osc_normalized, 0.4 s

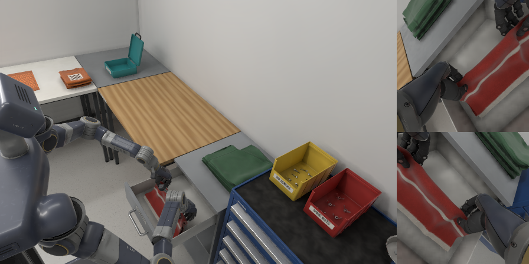R 526 -93 748, -21 0 -98, 94 26 -20, 7, tips 18 41 122, 23 62 125, 5 62 125, -13 58 122, -28 58 109. L 522 105 749, -20 0 -98, -95 23 20, 3, tips 18 -44 121, 17 -63 126, 3 -60 124, -12 -56 122, -27 -56 109. Base. Camera 134 -700 1857, 46 63 -63, 84 -54 8

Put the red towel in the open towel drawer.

[0.115, 0.002, -0.165, 0.002, -0.027, 0.002, 1.00, 0.000, 0.000, 0.000, 0.000, 0.000, 0.000, 0.000, 0.000, 0.000, 0.000, 0.000, 0.000, 0.000, 0.000, 0.000, 0.121, 0.000, -0.164, -0.013, -0.003, -0.008, 1.00, 0.000, 0.000, 0.000, 0.000, 0.000, 0.000, 0.000, 0.000, 0.000, 0.000, 0.000, 0.000, 0.000, 0.000, 0.000, 0.000, 0.000, 0.000]
